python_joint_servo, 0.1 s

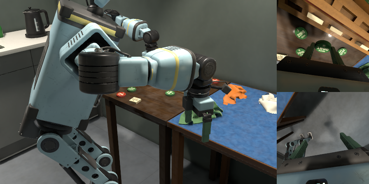R joints 62 106 -41 120 -81 80 -161, 335 -507 956, 0 0 -100, 0 -100 0, 110. L joints 118 58 -107 117 84 -73 -76, 446 269 858, 3 -5 -100, 70 -71 6, 53. Torso joints 411. Base. Camera -29 -1198 1442, 23 88 -42, 96 -27 -4
right.servo_j([1.085, 1.842, -0.724, 2.087, -1.417, 1.397, -2.809])
right.gripper.move(0.110)
left.servo_j([2.065, 1.017, -1.863, 2.042, 1.469, -1.271, -1.333])
left.gripper.move(0.053)
torso.move(0.411)
base.move(0.000, 0.000, 0.000)

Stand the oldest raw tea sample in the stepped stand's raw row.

left.servo_j([2.116, 1.075, -1.899, 2.169, 1.182, -1.348, -1.257])
left.gripper.move(0.042)
